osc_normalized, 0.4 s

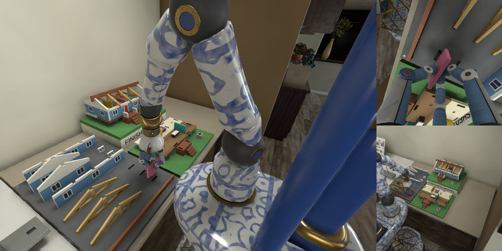R 358 34 77, 0 0 -100, 100 0 0, 2, tips 0 -12 145, 7 5 143, -5 5 146. Base. Camera 27 415 558, 38 -77 -51, -88 -48 7

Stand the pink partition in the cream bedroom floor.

[0.190, -0.403, 0.404, 0.003, -0.003, -0.583, 0.66, 0.000, 0.000, 0.000, 0.003, -0.006, 0.004, -0.007, -0.007, 0.005, 0.000, 0.000, 0.000]
